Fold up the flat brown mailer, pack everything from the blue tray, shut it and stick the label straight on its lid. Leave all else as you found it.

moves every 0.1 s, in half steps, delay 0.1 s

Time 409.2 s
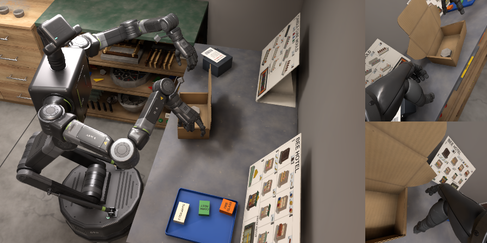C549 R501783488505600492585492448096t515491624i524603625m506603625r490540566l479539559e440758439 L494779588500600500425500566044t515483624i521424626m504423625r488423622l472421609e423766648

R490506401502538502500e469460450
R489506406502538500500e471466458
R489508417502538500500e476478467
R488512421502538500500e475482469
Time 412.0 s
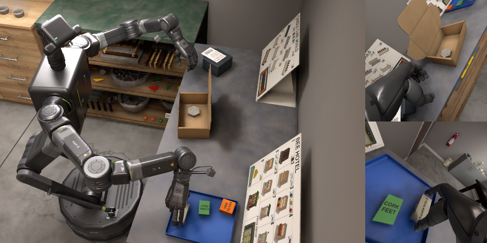C549 R492806407500600500473500404091t515494625i523598627m506601625r490540566l479539559e422752414 L495779588500600500425500566044t515483624i521424626m504423625r488423622l472421609e423765648

R498506502
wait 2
R498498500t500503500i500502499m500497500
Rt500505500i500500499m500495500
Rt500505500m500495500
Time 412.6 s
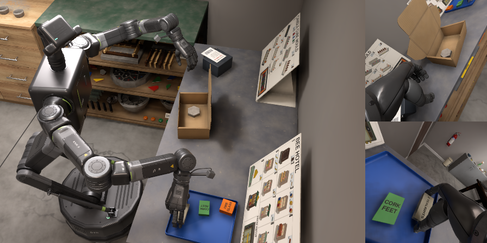C549 R492808407500600500473500404092t515493624i523599626m506601625r490540566l478539560e422752414 L494779588500600500425500566044t515483624i521424626m504423625r488423622l472421609e423766648

Rt500505500i501502499m500495500
Rt500505500i501503498m500495500
Rt500501500i501508498m500495500
Rm500495500
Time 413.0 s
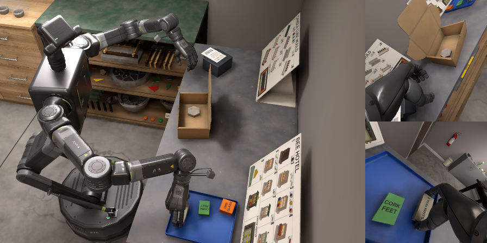C549 R492808407500600500473500404081t515499624i523596627m506594625r490540566l478539560e422752414 L494779588500600500425500566044t515483624i521424626m504423625r488423622l472421609e423766648

Rt500499500m500499500
Rt500507501i500501500m500499500r500500499l500500499
Rt500512501i499497501m500498500r500500497l501500498
R498496502t500515501i499495502m500495500l501500497
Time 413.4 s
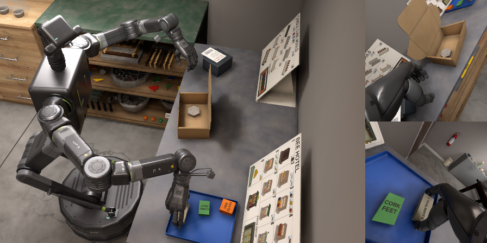C549 R492808407500600500473500404084t515498624i524603625m506592625r490540566l478539560e422752414 L494779588500600500425500566044t515483624i521424626m504423625r488423622l472421609e423766648

R498486502t500511500m500493499r500500497
R498472500m500491499r500500497l501500497
R498450500i500499500m500490499r500500497
R498438502t499509500i500499500m500490500r500500497l501501498
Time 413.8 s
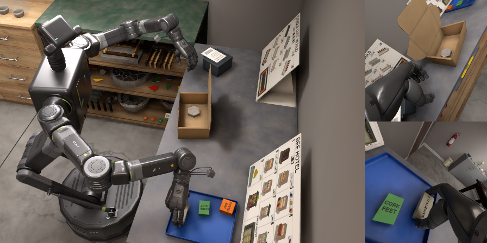C549 R492806407500600500473500404077t516504625i523598627m506594625r490540562l479539557e421751414 L495779588500600500425500566044t515483624i521424626m504423625r488423622l472421609e423766648

R498454502i500498500m500490500r500500497l500500498
hold
Rt499510500r500501497l500500498
hold
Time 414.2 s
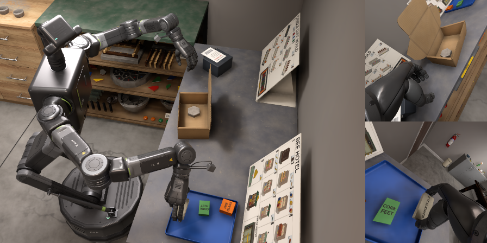C549 R492797407500600500473500404076t515503625i523596627m506593625r490540559l479539554e421748414 L494779588500600500425500566044t515483624i521424626m504423625r488423622l472421609e423766648

hold
Rr499501499l500501499
R499494518500492500500
R503486549498476500500
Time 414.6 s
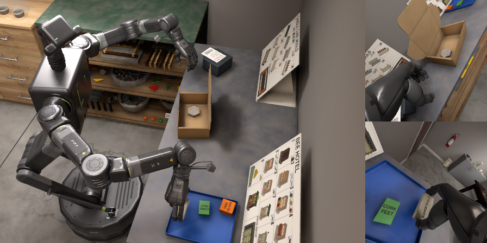C549 R492797407500600500474500404076t515503625i523596627m506593625r490541557l479540552e421748414 L494779588500600500425500566044t515483624i521424626m504423625r488423622l472421609e423766648

R507480574498464500500r500501499l500501499e505488505
R509480583498460500500e507484507
R507480583498460498500
R508482581498462498500
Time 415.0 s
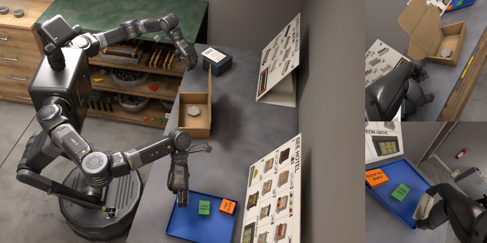C549 R494794424501600498502498400076t515503624i523596627m506593625r490542556l478541551e422746415 L494779588500600500425500566044t515483624i521424626m504423625r488423622l472421609e423766648

R508480581498462500500
R510482581498460500500
R508480579498460500500
R508480581498460500500e515486517
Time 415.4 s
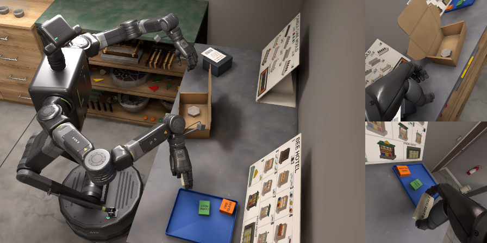C549 R496791439502600497527496404076t515503624i523596627m506593625r490542556l478541551e424745417 L495779588500600500425500566044t515483624i521424626m504423625r488423622l472421609e423766648

R508480581498462500500e517484519
R508482581498462500500e518486522
R508482579498462500500
R508480581498460498500
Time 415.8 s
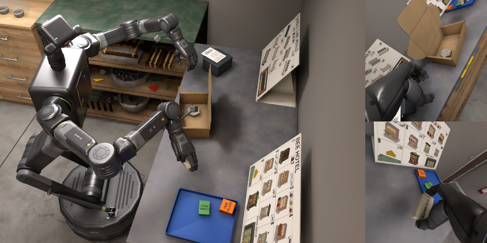C549 R498787456503600496553495415076t515503624i523596627m506593625r490542556l478541551e428743421 L494779588500600500425500566044t515483624i521424626m504423625r488423622l472421609e423766648

R506482578498460498500
R506482578498460498500
R508484581500462500500e519488528
R507488583500462500500e521490530
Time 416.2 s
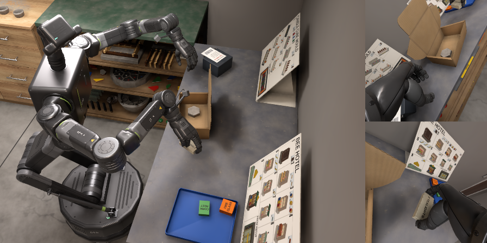C549 R500783475505600496577493437076t515503624i523596627m506593625r490542556l478541551e433740428 L494779588500600500425500566044t515483624i521424626m504423625r488423622l472421609e423765648

R507494585498462498500e521496530
R504498588499460496500e521498532
R504498590499460496500
R504500590501460496500
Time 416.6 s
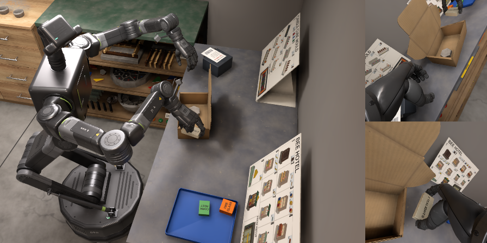C549 R502783491508600496590491458076t515503624i523596627m506593625r490542556l478541551e436739433 L495779588500600500425500566044t515483624i521424626m504423625r488423622l472421609e423766648

R504506590500462498500
R504504588501462496500e521502540
R505520582500464498500
R506548568501468504500
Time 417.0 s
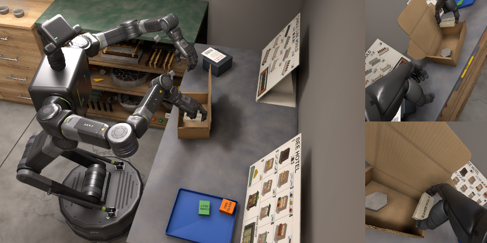C549 R503784511511599498598489485076t515503624i523596627m506593625r490542556l478541551e441740441 L495779588500600500425500566044t515483624i521424626m504423625r488423622l472421609e423765648

R508578546500480510500
R509600520501490516500
R506590503501498514500e507542516
R501558496
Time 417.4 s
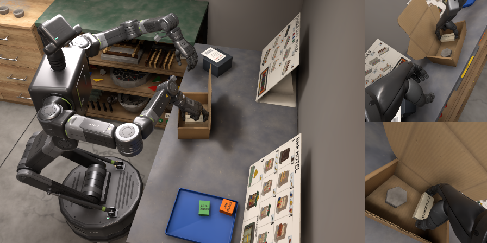C549 R505802519501600499600499498076t515503624i523596627m506593625r490542556l478541551e444748448 L495779588500600500425501566044t515483624i521424626m504423625r488423622l472421609e423766648

R498524498
R496512497
R496506497t499505500m500495500
Rt500499500m500499500
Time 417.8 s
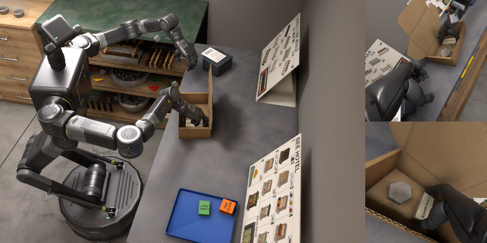C549 R505808519500600500600500497076t515503624i523596627m506593625r490542556l478541551e445752448 L494779588500600500425501566044t515483624i521424626m504423625r488423622l472421609e423765648

Ri500501500m500501500
Rt500499500i500502500m500502500
Rt500498500i500503500m500502500
Rt500498500i500503499m500503500
Rt500497500i500501500
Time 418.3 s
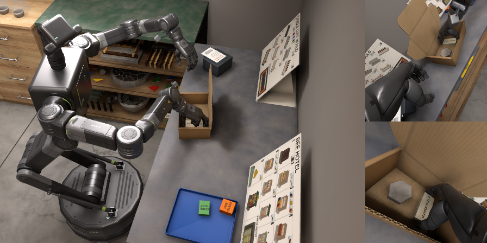C549 R505808519500600500600500497082t515501624i523599626m506596625r490542556l478541551e445752448 L494779588500600500425500566044t515483624i521424626m504423625r488423622l472421609e423765648

Rt500495500i500501500m500503500r500499502l500499502
hold
Ri500501500
R498490498i500499500r500500502l501500501
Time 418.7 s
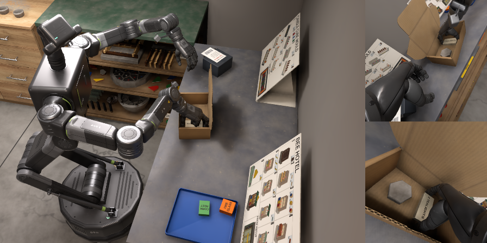C549 R505808519500600500600500497088t515495624i523599626m506598625r490541558l478540553e445752448 L494779588500600500425500566044t515483624i521424626m504423625r488423622l472421609e423765648

R498474498i500500499
R496446499501500496500t500506500m500495500r500499508l501499507
R494416499500500490500t500512500i501495499m500489500
R491404484501500486500t500512500i501490500m500488500e489450480
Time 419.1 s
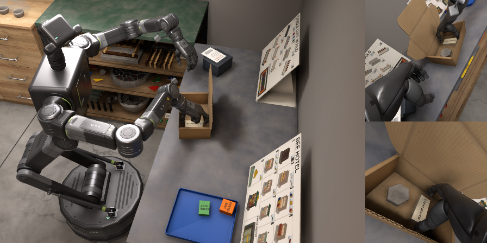C549 R505801519502600500600498497084t515498624i523598626m506596625r490540563l479540557e445750448 L495779588500600500425500566044t515483624i521424626m504423625r488423622l472421609e423765648

R487408461501500486500t500510500i500489500m500490500
R486432434500502490500t500505500i500490500m500495500
R490462411i500501500m500498500
R491484395500502502500t500507500i500499500m500496500r500500498l500500498
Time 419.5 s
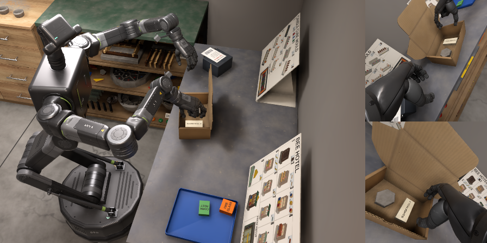C549 R503784507512599499599488496060t515510624i524585626m506584625r490540566l479539560e438741436 L494779588500600500425501566044t515483624i521424626m504423625r488423622l472421609e423765648

R492492391501504506500t500499500i500501500m500499500r500500499l500499500e451498426
R492494391t500503500i500497500m500498500l500500499
R493496393499502504500t500497500i500497500m500501500r500500501l500500501
R499502392499502504500t500499500
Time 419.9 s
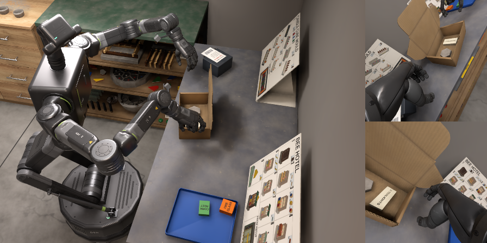C549 R502783487509600500599491495057t515512625i524586626m506582625r490540565l479539559e430741424 L495779588500600500425500566044t515483624i521424626m504423625r488423622l472421609e423765648

R507506394499502504500
R514510391499502504500e453508457
R515514395e458510464
R519516398500500502500e465512471
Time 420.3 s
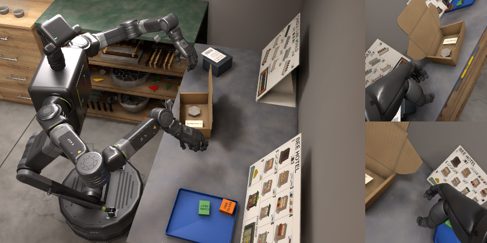C549 R504785462505600499600495493057t515511625i524584626m506583625r490540566l478539560e417744411 L495779588500600500425500566044t515483624i521424626m504423625r488423622l472421609e423766648

R519516396502500502500e468512476
R519514396502500502500e473508481
R519514396500500502500
R519518396499500504500
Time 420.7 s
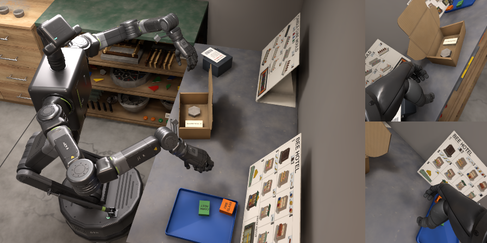C549 R508789443503600500600497494057t515511625i524584626m506583625r490540566l478539560e412746407 L494779588500600500425501566044t515483624i521424626m504423625r488423622l472421609e423765648

R521516398
R521516396500500502500
R519514398500500502500
R515510419
